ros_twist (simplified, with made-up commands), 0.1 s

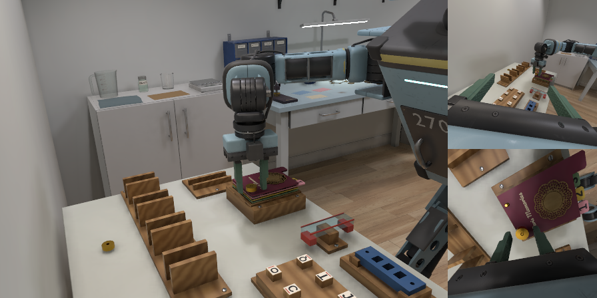R 533 -162 78, 0 0 -100, -98 22 0, 44. L 433 292 285, 47 -87 -13, -88 -45 -17, 110. Base. Camera 890 516 451, -37 -86 -35, -91 42 -6

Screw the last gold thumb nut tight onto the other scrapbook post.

right_twist: {linear: {x: 0.002, y: 0.000, z: 0.099}, angular: {x: 0.00, y: 0.00, z: 0.00}}
right_gripper: {position: 0.044}
left_twist: {linear: {x: 0.000, y: 0.000, z: 0.000}, angular: {x: 0.00, y: 0.00, z: 0.00}}
left_gripper: {position: 0.110}
cmd_vel: {linear: {x: 0.000, y: 0.000}, angular: {z: 0.00}}
